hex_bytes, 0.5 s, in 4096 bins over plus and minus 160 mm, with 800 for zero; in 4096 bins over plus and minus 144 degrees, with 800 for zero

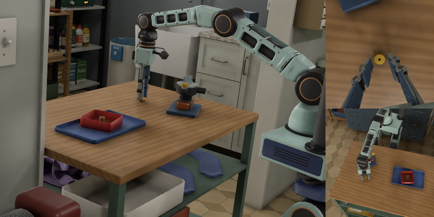R -26 552 2048, 0 100 0, -27 0 -96, 39. Base. Camera 1469, 3 28 96, 100 -10 0

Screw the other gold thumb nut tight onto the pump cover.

800800892800800800B7E800800800
